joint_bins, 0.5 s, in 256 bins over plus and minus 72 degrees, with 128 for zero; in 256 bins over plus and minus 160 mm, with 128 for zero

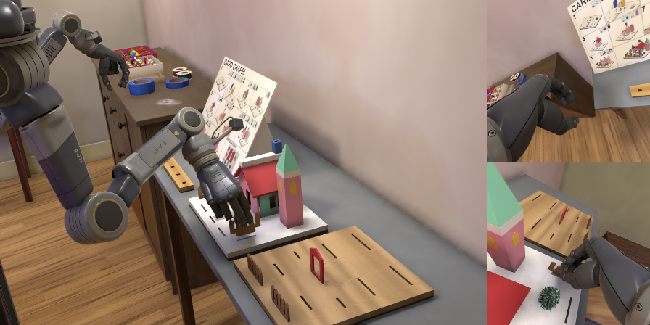R joints 34 24 -67 93 -20 -110 119, 468 -233 52, 27 -3 -96, -1 -100 3, 0, tips 16 39 125, 24 54 126, 6 53 126, -10 42 57, -22 41 53. L joints 107 46 -61 120 48 -94 10, 333 471 223, 0 1 -100, -91 -42 0, 28, tips 15 -25 124, 24 -68 125, 6 -68 125, -10 -40 66, -21 -39 59. Torso joints 617. Base. Camera 136 -1258 635, 30 87 -39, 93 -36 -9

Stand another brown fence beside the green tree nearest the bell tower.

134 124 124 129 123 135 125 0 128 128 128 128 128 128 128 128 128 128 128 128 128 128 128 128 128 128 128 128 128 128 73 128 128 128 128 128 128 128 128 128 128 128 128 128 128 128 128 128 128 128
